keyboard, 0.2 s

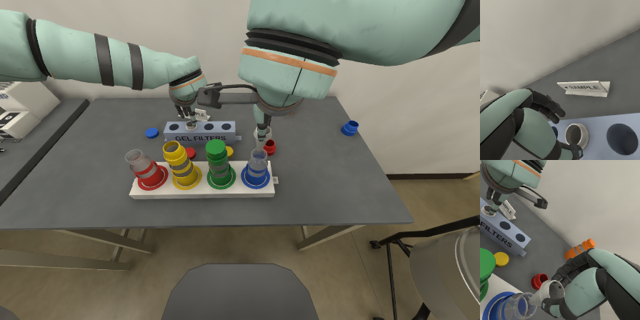R 45 228 242, 0 100 0, 17 0 99, 24, tips 13 20 104, 18 56 105, 3 57 105. L -167 345 417, 0 100 0, 64 0 -77, 44, tips 13 -11 105, 18 -68 105, 3 -68 106. Base. Head 0 43. Camera 440, 0 81 59, 100 0 0

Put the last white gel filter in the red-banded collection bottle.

R> a1 f3 s3 x15 L> f5 x1
